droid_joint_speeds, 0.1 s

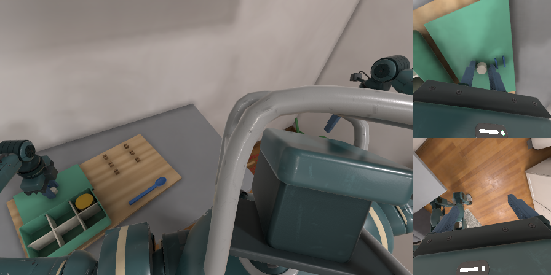R joints 13 120 0 104 122 -95 12, 330 -453 276, 0 0 -100, 0 -100 0, 110. L joints 97 81 -107 89 92 -81 97, 414 510 37, -1 0 -100, 100 -1 -1, 31. Torso joints 254. Base. Camera -34 143 725, 64 -22 -74, -24 -97 9

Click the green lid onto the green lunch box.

[0.00, 0.00, 0.00, 0.00, 0.00, 0.00, 0.00, 0.00, 0.00, 0.00, 0.00, 0.00, 0.00, 0.00, 0.00, 1.00, 0.000, 0.000, 0.000, 0.00]
